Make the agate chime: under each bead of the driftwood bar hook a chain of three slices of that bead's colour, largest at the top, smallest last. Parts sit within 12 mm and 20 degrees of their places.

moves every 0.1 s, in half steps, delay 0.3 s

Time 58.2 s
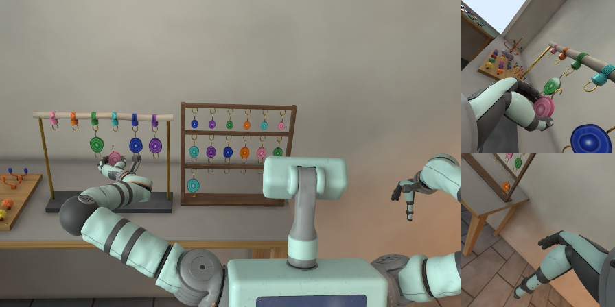C528 R631669506500600500492500600081t513490603i518589604m503590605e662633415 L410671560493500600599491507037t512486604i517437605m503435606e420649451

L403474492501500497500
L412474499
L428478507
L444482512
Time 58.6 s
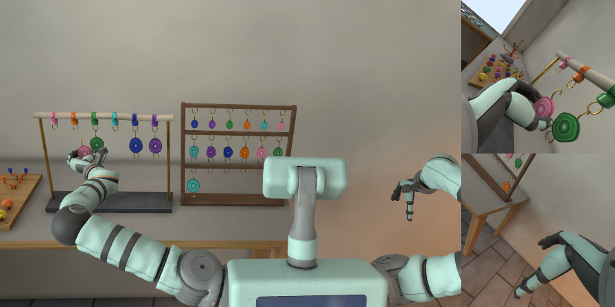C528 R631669506500600500492500600081t513490603i518589604m503590605e662633415 L386666559493500600599489507037t512486604i517437605m503435606e418651446

L465486515501498497500
L481490516
L495494512
hold
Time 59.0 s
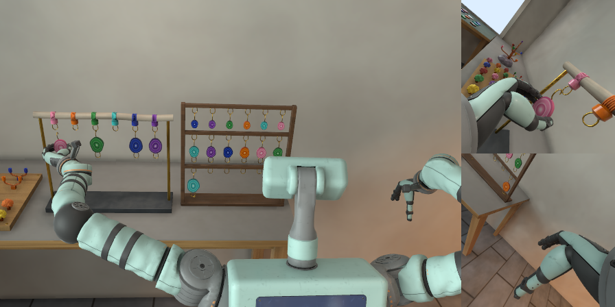C528 R631669506500600500492500600081t513490603i518589604m503590605e662633415 L369662560493500600599488507037t512486604i517437605m503435606e419651449

hold
L503494496500500500500
hold
hold
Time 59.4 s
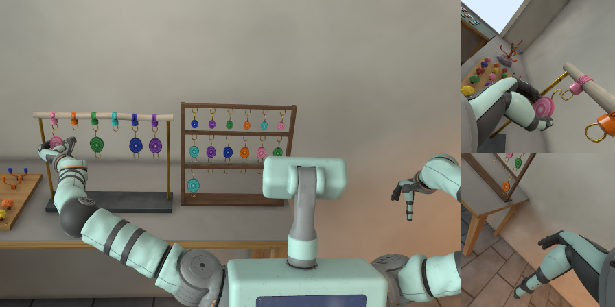C528 R631669506500600500492500600081t513490603i518589604m503590605e662633415 L366661563492500600599487508037t512486604i517437605m503435606e420651453

hold
hold
L504496498
L506496499
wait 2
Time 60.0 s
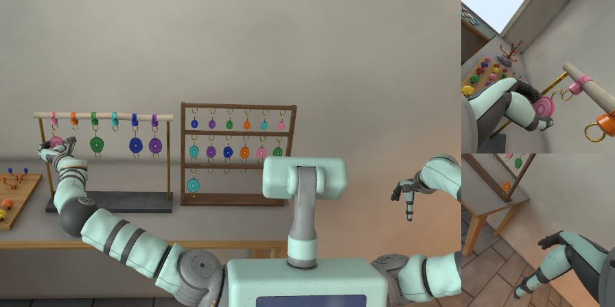C528 R631669506500600500492500600081t513490603i518589604m503590605e662633415 L366661562492500600599487508037t512486604i517437605m503435606e420651453

hold
L500494504
L500492513501502502500
L499494516
